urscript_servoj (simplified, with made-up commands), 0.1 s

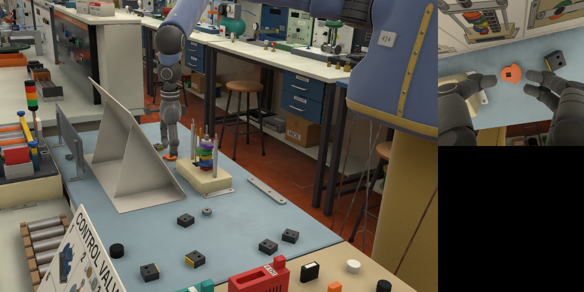R joints 106 55 -126 109 -65 1 -113, 689 -406 31, -1 0 -100, -28 -96 0, 49, tips 0 -37 160, 15 35 161, -15 36 161. Torso joints 693. Base. Camera 1208 801 567, -47 -80 -37, -87 49 3
servoj([1.8447, 0.9541, -2.2023, 1.8968, -1.1430, 0.0229, -1.9645])
rq_move(172)
set_thumb([0.000, -0.037, 0.160])
set_index([0.015, 0.035, 0.161])
set_middle([-0.015, 0.036, 0.161])
set_torso([0.693])
set_base([0.000, 0.000, 0.0000])

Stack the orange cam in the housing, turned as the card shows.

servoj([1.8404, 0.9534, -2.2023, 1.8952, -1.1396, 0.0199, -1.9642])
set_index([0.015, 0.035, 0.160])
set_base([0.000, 0.000, 0.0001])
